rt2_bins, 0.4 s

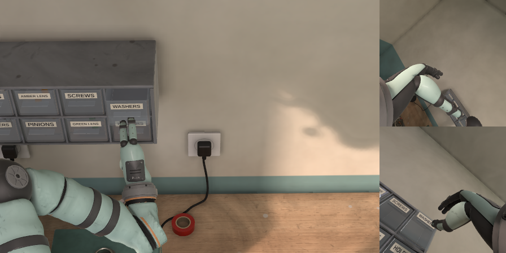R 336 -620 1386, 80 -59 -10, 6 -10 99, 26, tips 13 20 105, 18 58 105, 4 59 105. L 270 103 1578, 11 -98 16, -99 -10 3, 81, tips 13 10 103, 18 -89 104, 3 -89 105. Camera -377 -83 2245, 51 -51 -69, -71 -70 -1

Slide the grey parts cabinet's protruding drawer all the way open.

0 133 128 117 121 128 118 171 128 128 128 128 128 128 128 128 128 128 128 128 128 128 128 0 128 128 128 128 128 128 128 128 128
